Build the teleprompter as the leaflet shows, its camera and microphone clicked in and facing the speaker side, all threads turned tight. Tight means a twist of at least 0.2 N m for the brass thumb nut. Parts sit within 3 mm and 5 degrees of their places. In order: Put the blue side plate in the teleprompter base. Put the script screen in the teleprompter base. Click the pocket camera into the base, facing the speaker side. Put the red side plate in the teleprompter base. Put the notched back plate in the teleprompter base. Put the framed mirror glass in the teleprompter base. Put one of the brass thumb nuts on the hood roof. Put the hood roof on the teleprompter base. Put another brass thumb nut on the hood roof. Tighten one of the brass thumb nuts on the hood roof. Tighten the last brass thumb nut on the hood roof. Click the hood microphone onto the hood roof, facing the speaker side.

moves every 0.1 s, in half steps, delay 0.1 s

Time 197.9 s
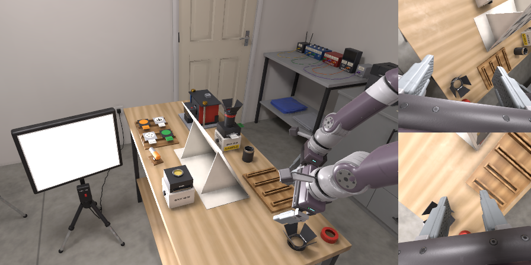C532 R583651430467593513534499594048e631543391 L553626373470582549530460586094e597531301

B541563474
B542565473
B542564474
B543565474
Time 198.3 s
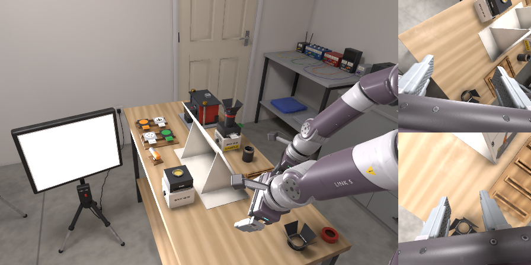C532 R563651421468593515541499591048e608543378 L529626367474582551537460584094e568531292

B542564474
B542565473
B542565473
B542565473
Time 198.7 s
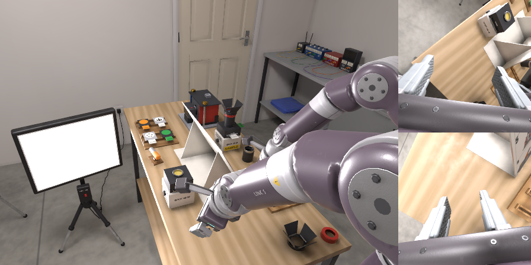C532 R540651413469593518549499587048e577543365 L501626362479582553544460580094e528531283

B541564474
B541563474
B541562475
B540561475
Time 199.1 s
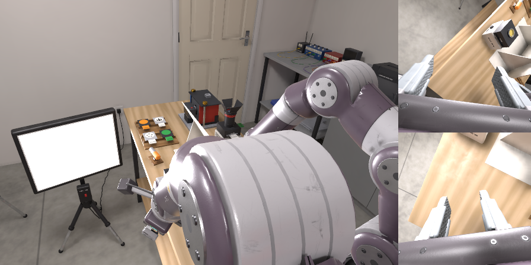C532 R519651408471593521556499583048e552543357 L476626360483582554550460577094e497531279

B538559476
B536557477
B536555477
B535554477
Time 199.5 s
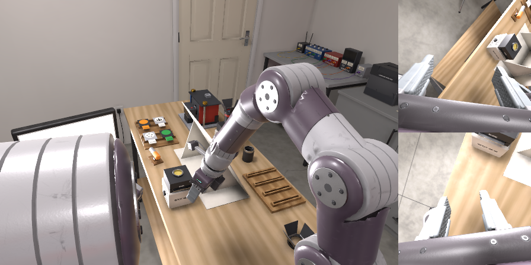C532 R501651405472593522561499580048e535543353 L455626360487582555555459573094e476531278

B533551479
B531549481
B530547481
B528544482
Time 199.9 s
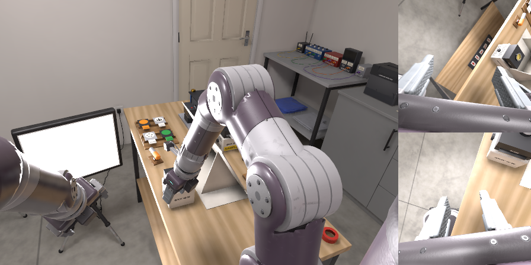C532 R482651403474593524566499575048e509543348 L433626361490582556560460569094e445531278

B526541483
B524538484
B523535485
B520532488
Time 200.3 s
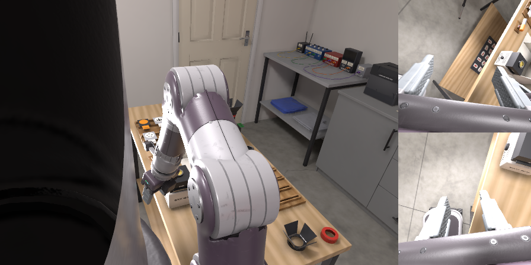C532 R470651402475593525569499572048e497543347 L419626363493582557563460567094e430531279

B518529489
B516526490
B514521491
B512518492
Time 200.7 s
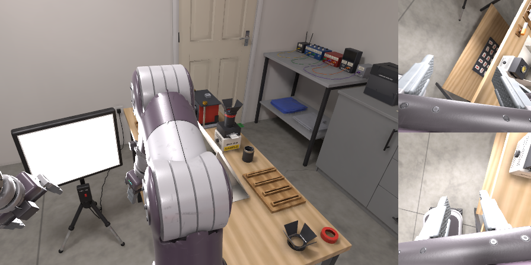C532 R459651402476593526572499570048e485543346 L407626364495582557565459564094e416531280

B509515494
B506511496
B504507497
B503504498
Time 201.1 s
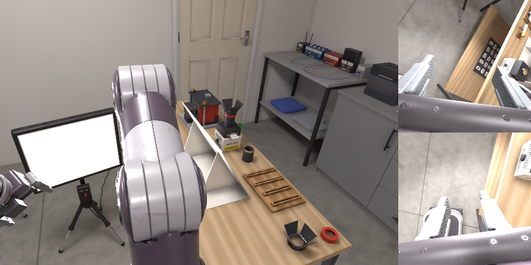C532 R454651402476593527573499568048e479543345 L402626366496582557566460563094e408531281

B504501498
B511498496
B522496493
B532495489
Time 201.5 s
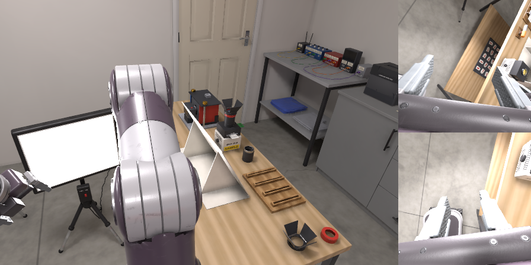C532 R454650404476593527574499567048e477543349 L401625368496582557567459562094e406531286

B541493485
B550492482
B555491481
B560490479
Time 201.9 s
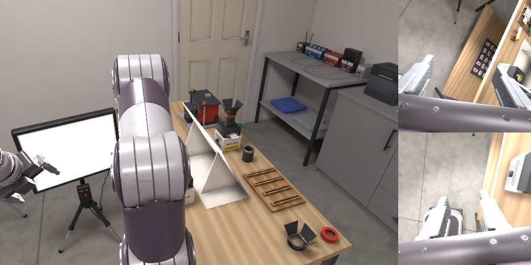C532 R454651419478593528576499565048e475543362 L399626385499582557569460560094e401531301

B563489477
B564489477
B562490478
B560490479
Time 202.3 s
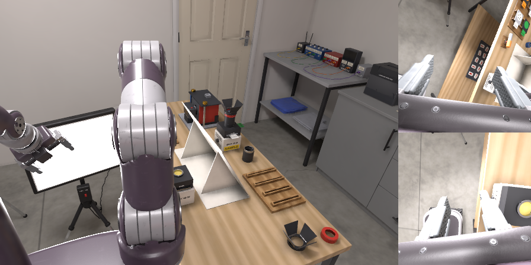C532 R454651445479593529580499559048e472543385 L398626414502582557573460555094e394531329

B556491480
B549492482
B542493485
B532495489
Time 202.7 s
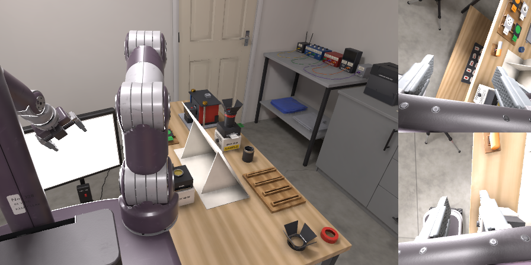C532 R456651470481593530584499554048e470542410 L398626443506582556576460550094e389531360

B522497492
B512498495
hold
hold
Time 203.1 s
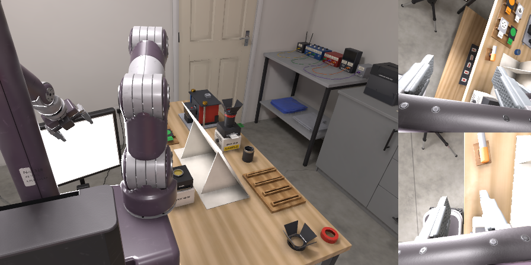C532 R457651477482593531585499552048e470542416 L398626452507582556577460549094e388531367

hold
hold
hold
hold
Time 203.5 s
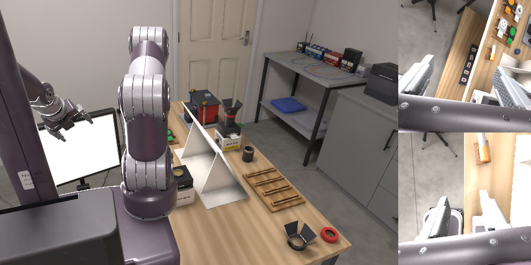C532 R458651476482593531585499552048e470543416 L399626451507582557577460549094e388531367

hold
hold
R501508508502500502500 L500498496
R500522522506500504500
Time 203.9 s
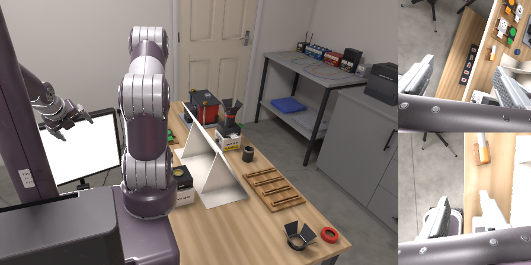C532 R458651477482593531585499552048e470543417 L399626451507582557577460549094e388531367

R501540542510500505500
R502552558513498509500
R503560568517498511500
R503562570519500513500
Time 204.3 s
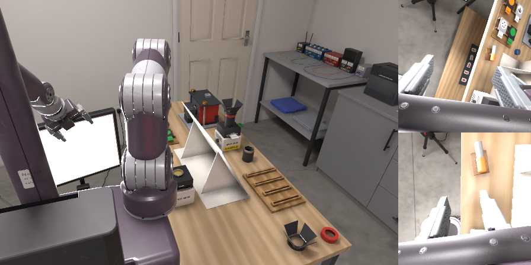C532 R458661487477590537585500553048e472558423 L398626451507582556577460549094e388531367

R503558566519500511500
R502550560517500509500
R501538544513500507500
R502526528508500505500
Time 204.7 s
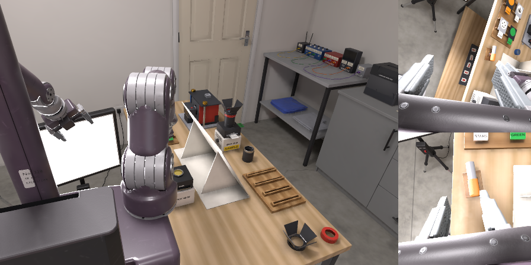C532 R459672500471584545585500553048e474572426 L399626451507582557577460549094e388531367

R501508514
hold
R498496500502500500500
hold
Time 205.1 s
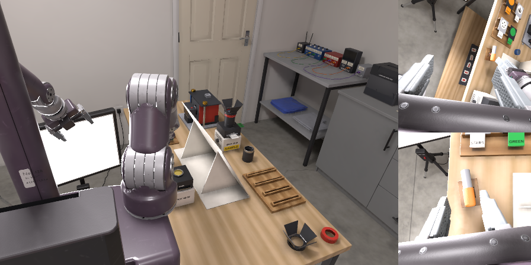C532 R459675504469582548585500553048e475578428 L399626451507582556577460549094e388531367

R500500498
R500508500
R498516506
R495528512500500498500
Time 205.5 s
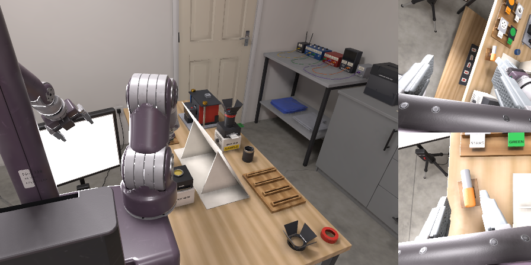C532 R459676504469582548584500554048e475579428 L399626451507582556577460549094e388531367

R493538517
R493540517502502498500
R491534517
R489528515
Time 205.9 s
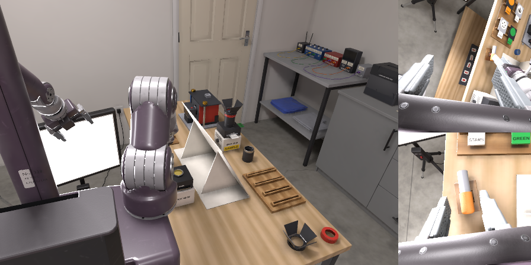C532 R458684508470582548585499553048e474586432 L399626451507582556577460549094e388531367

R489524513
R491522511
R491520511
R493516509
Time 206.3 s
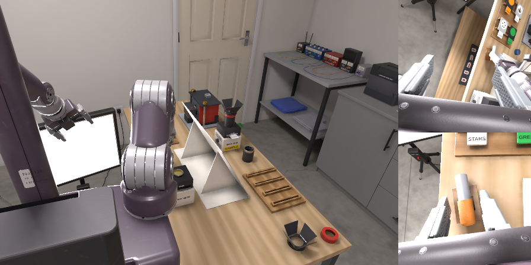C532 R456690511471582549585499553048e473592435 L399626451507582556577460549094e388531367

R494510506
hold
hold
hold
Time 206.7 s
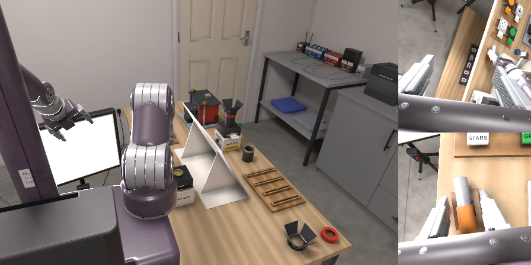C532 R455693513471582549585499553048e472596436 L399626451507582556577460549094e388531367

hold
R500498498500500500460
R500498498500500500460
R500498496500500500470
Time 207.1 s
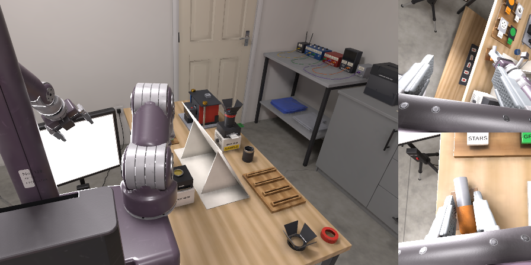C532 R455693513471582549585499553024e472595436 L399626451507582556577460549094e388531367

hold
hold
R498492498
R498484498
R500472498
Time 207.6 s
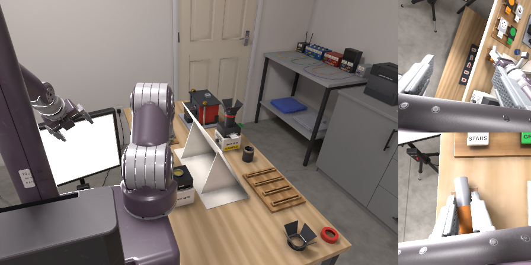C532 R455692513471582549585499553023e472594436 L399626451507582556577460549094e388531367

R500460496500498500500
R499442488500496500500
R501426482500494500500
R502408474498492500500
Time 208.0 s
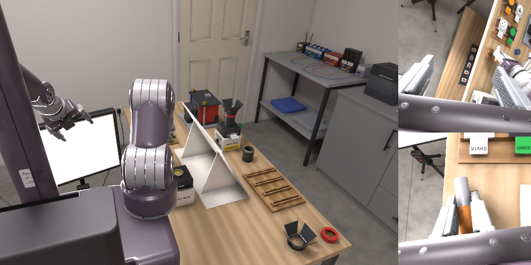C532 R455683512470582549584499554023e472588435 L399626451507582556577460549094e388531367

R502398468498488500500
R502396466498488500500
R502406470498488500500
R500428478
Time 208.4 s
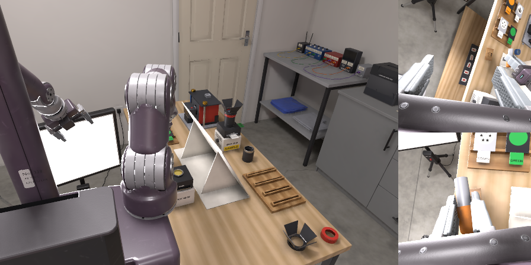C532 R456662506466582546580499560023e474569429 L399626451507582556577460549094e388531367

R501454484498494500500
R499476492
hold
R500496498
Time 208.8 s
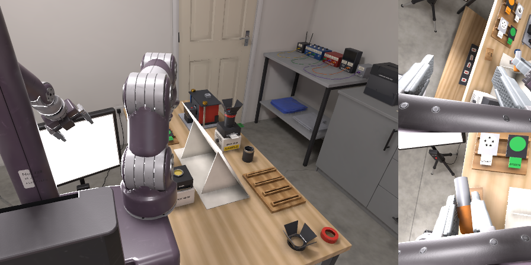C532 R456654503465583544578499563023e474560426 L399626451507582556577460549094e388531367

hold
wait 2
B498500501
B491502502
B482503504
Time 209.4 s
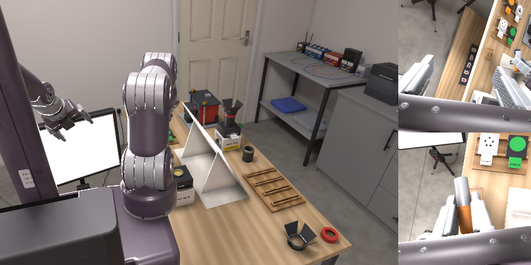C532 R456654503465583544577500563023e474560424 L398626451507582556577460549094e388531366

B472505507
B462506510
B454508512
B447509513
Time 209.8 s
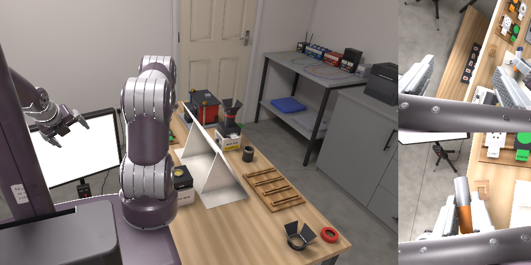C532 R455654493464583543576499565023e475560415 L398626440506582557576460550094e390531354

B441510515
B436510516
B434511517
B432511518
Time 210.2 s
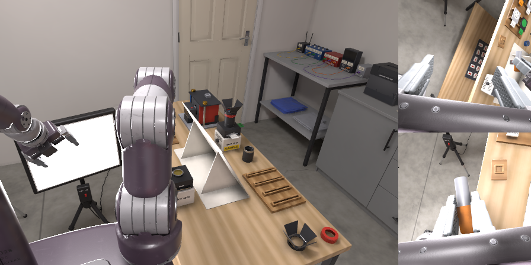C532 R453654465462583541573499568023e477560386 L399626410503582557574460554094e395531321

B430511518
B431511517
B434511517
B438510516
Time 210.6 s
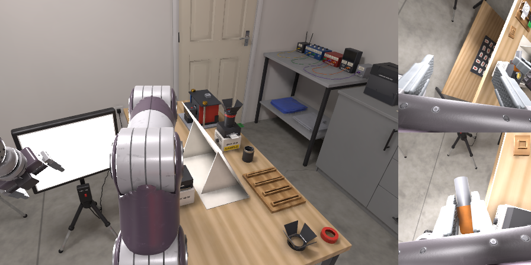C532 R452654437460582540569499572023e480560360 L401626379500582557571460558094e402531291

B442509515
B448509513
B456507511
B465506509
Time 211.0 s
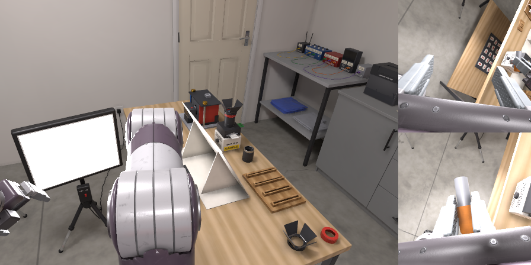C532 R452654416458582538566499575023e483560343 L404626356498582557569460560094e407532272

B474504507
B484503504
hold
B498499501
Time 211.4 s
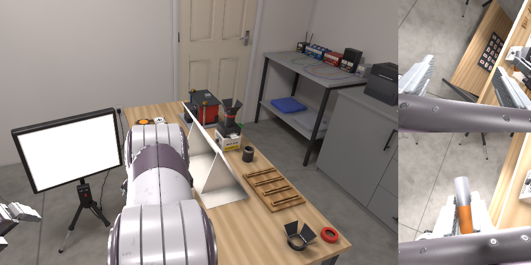C532 R453653404457582537565499576023e485560333 L406625343497582557567459562094e411531259

B498495502
B496491503
B494487503
B492483504
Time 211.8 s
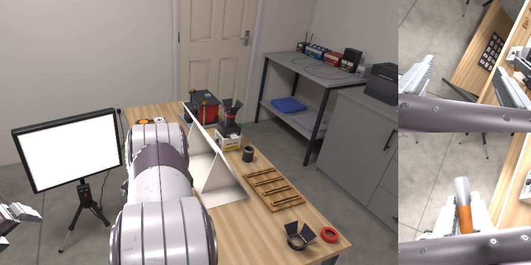C532 R453654406457583537564499576023e487560333 L406626344497582557567459562094e413532259

B491480506
B489476507
R500500500 B488473508
B486469509
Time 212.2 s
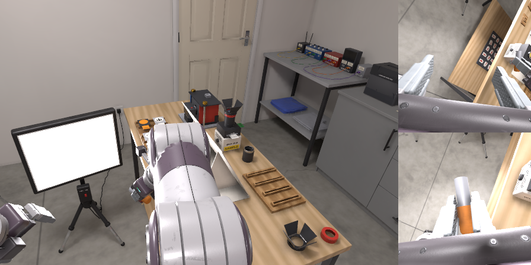C532 R460654406457583536563499577023e494560334 L415626343496582557566460563094e421531259

B485466510
B483463511
B481459512
B480456513
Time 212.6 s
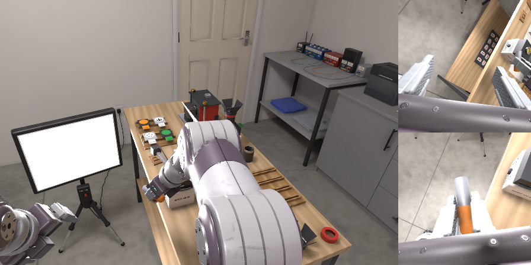C532 R471654407456583535561499579023e507560336 L427626344494582557564460565094e436531260

B479453513
B478450514
B476447515
B475445516
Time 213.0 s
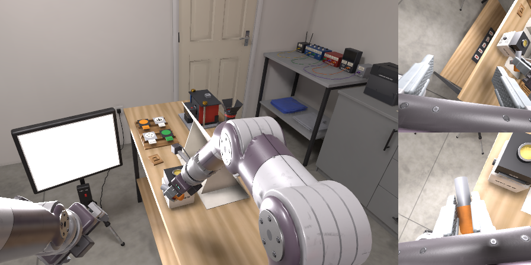C532 R486654410454583533558499582023e525560341 L444626345492582556562459568094e457531261

B474444516
B473440517
B473438518
B472436519
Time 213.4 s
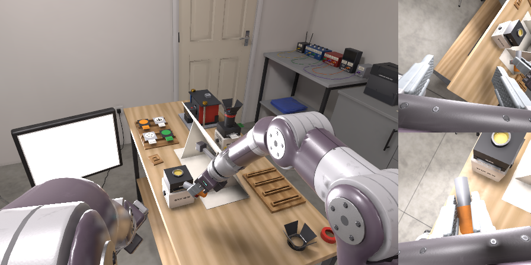C532 R504654414453583531554499584023e546560346 L466626347489582556558459571094e482531264

B471436519
B470433519
B470432519
B470431520
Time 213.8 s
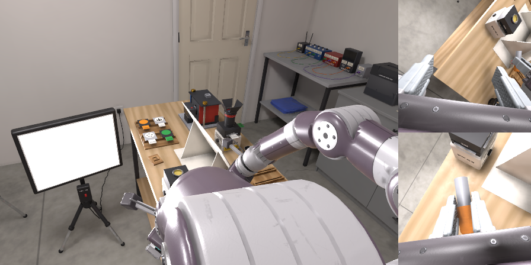C532 R524654420451583528549499587023e570560355 L490626351486582555554460574094e511531269

B469430520
B469430520
B468429521
B468428521
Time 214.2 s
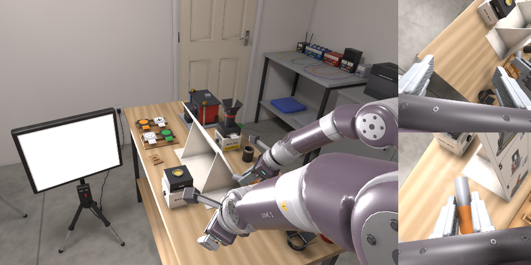C532 R546654427449583525544499590023e595560365 L516626356483582554550460577094e541531275

B469429520
B469429520
B468429521
B469429521
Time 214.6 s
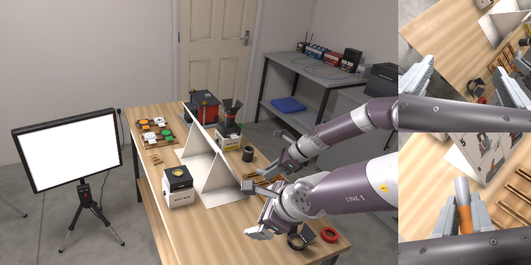C532 R567654436448582522538499592023e620560377 L542626363480582553545460580094e572531285

B470431520
B470432519
B469432519
B471434519
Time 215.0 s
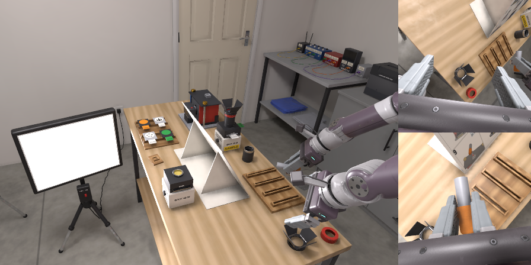C532 R588654446447583519533499595023e644560390 L566626372476582552540460582094e602532295

B471435519
B472437518
B472439518
B474441517
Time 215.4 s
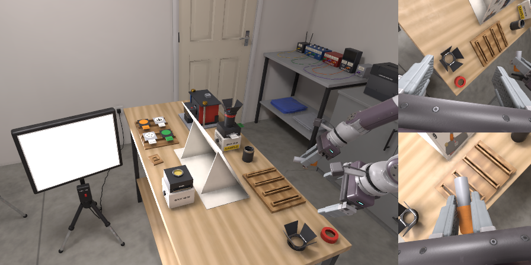C532 R606654456446583516527499596023e666560404 L589626381474582550535460584094e629532306

B475443517
B476446516
B477449515
B478451514
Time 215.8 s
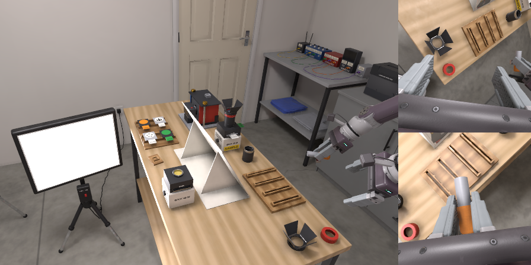C532 R624654468445583513522500598023e688560420 L611626392471582549531460586094e657531320

B479453513
B480457512
B481460512
B483463511
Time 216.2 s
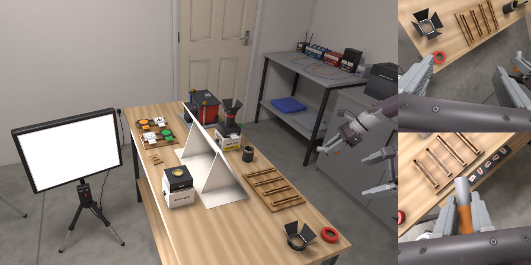C532 R635654475445582511519500598023e699560428 L624626399469582548528460587094e670531328

B485467509
B487470508
B488473508
B489477507
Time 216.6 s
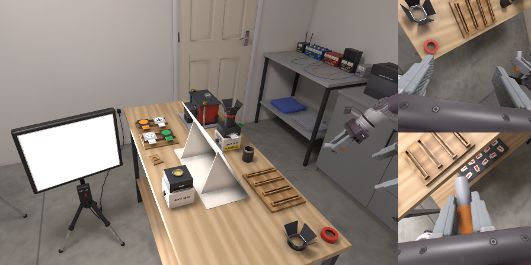C532 R644654482444582509516499599023e709560437 L636626405468582547525460588094e684531335

B491481506
B493484505
B495488504
B496491502
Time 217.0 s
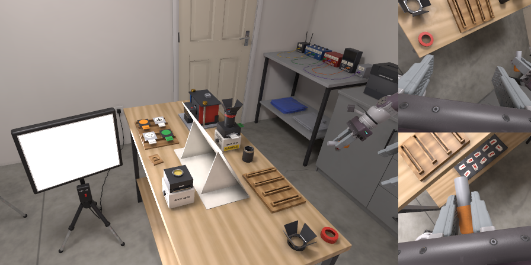C532 R649654486444582508514499599023e716560442 L643626409467582546523460588094e693531341

hold
B500498501
B503496502
B506491503
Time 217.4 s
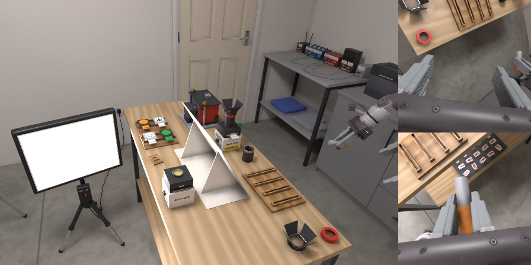C532 R650654487444582508513500599023e717560443 L644626411467582546523460589094e694531342

B511486504
B515480506
B519475508
B522471510
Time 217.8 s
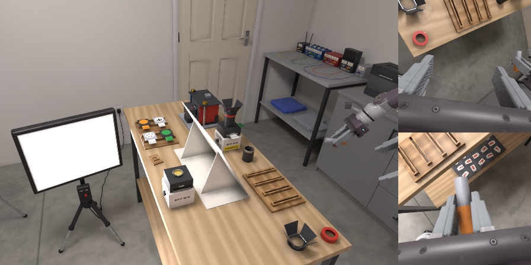C532 R647653492444582508512499599023e714560450 L642626415466582546522459589094e692531348

B526467511
B529462513
B531459514
B534455515
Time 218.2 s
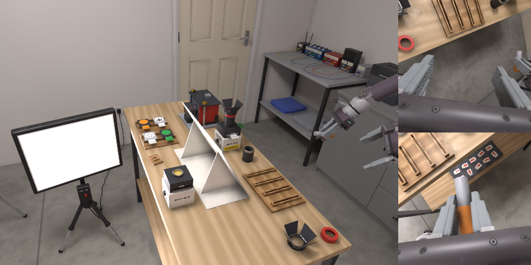C532 R640654506444583506509499600023e708560466 L637626429465582545519459589094e689531363

B537452515
B540448517
B542446518
B543444519
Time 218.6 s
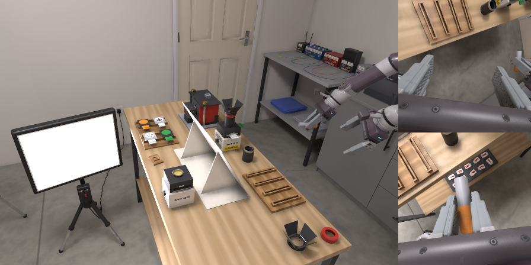C532 R628654526444582503504499600023e698560489 L629626449463582543515460590094e684531386

B544443519
B546441520
B546441520
B546441520
